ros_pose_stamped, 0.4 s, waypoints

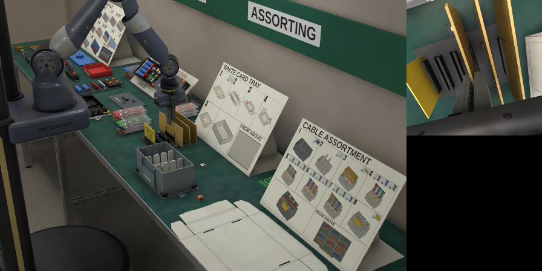R 449 -178 79, 0 0 -100, 100 1 0, 4. Base. Camera -443 -1992 1000, 45 78 -44, 87 -50 0
pose: {position: {x: 0.4490, y: -0.1783, z: 0.0794}, orientation: {x: -0.704, y: -0.710, z: -0.001, w: 0.002}}
gripper: {position: 0.0038}
base: {forward: 0.0000, left: 0.0000, turn_left: 0.000}

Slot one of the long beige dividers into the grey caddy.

pose: {position: {x: 0.4486, y: -0.1787, z: 0.0897}, orientation: {x: -0.704, y: -0.710, z: -0.001, w: 0.002}}
gripper: {position: 0.0002}
